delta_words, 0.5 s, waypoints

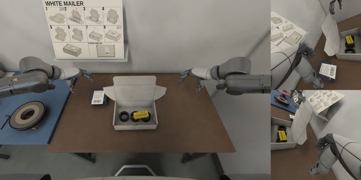R 296 505 427, -6 100 7, -72 -9 68, 76, tips 11 5 134, 25 97 136, 6 97 135, -11 98 132. L -293 504 426, 6 100 7, -72 9 -69, 97, tips 9 5 134, 25 -107 136, 7 -108 136, -11 -108 132. Base. Head 0 52. Camera 759, 0 79 62, 100 0 0

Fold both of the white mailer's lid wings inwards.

R left 12 down 15 near 32 tipaway 9 ccw 21 tipleft 2 close 16t502508500i500493500m500492500r500492500 L right 9 down 14 near 39 tipaway 10 cw 20 tipright 2 close 34t503482500i500518500m500518500r500517500 B500500500 E500500
